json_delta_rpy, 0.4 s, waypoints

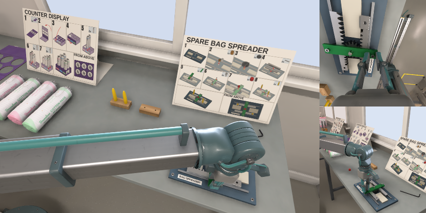R 413 -835 58, 0 0 -100, -99 -17 0, 17. Base. Camera 178 -721 617, 64 18 -75, 29 -96 2

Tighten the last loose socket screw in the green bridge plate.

{"arm": {"position": {"x": 0.2, "y": 0.0, "z": 0.1}, "rotation": {"roll": 0.0, "pitch": 0.0, "yaw": 3.8}}}
